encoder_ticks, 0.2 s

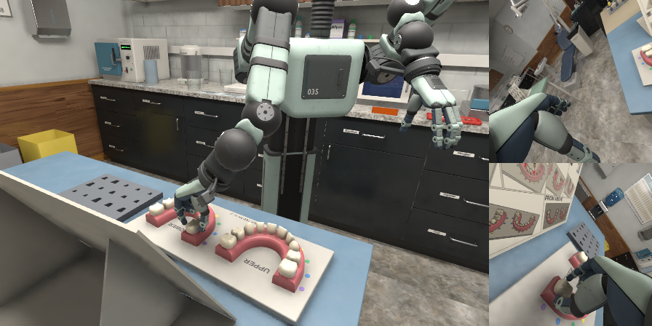R joints 119 3 -13 91 30 -46 102, 438 -410 53, -1 2 -100, -67 -75 -1, 20, tips 12 17 104, 12 62 105, 6 38 58, -9 35 51. L joints 145 10 55 118 54 -2 12, 472 46 230, 0 0 -100, -100 0 0, 81, tips 13 10 103, 18 -89 104, 3 -89 105, -11 -90 102. Torso joints 755. Base. Camera 933 -408 395, -90 19 -39, 20 98 2
3405,2080,1905,3080,2390,1529,3213,20,12,17,104,12,62,105,6,38,58,-9,35,51,3697,2166,2675,3386,2667,2025,2188,81,13,10,103,18,-89,104,3,-89,105,-11,-90,102,755,0,0,2048

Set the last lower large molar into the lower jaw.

3436,2063,1884,3095,2372,1509,3212,21,12,17,104,12,62,105,6,37,61,-9,34,54,3698,2167,2675,3386,2667,2024,2188,81,13,10,103,18,-89,104,3,-89,105,-11,-90,102,755,0,0,2048
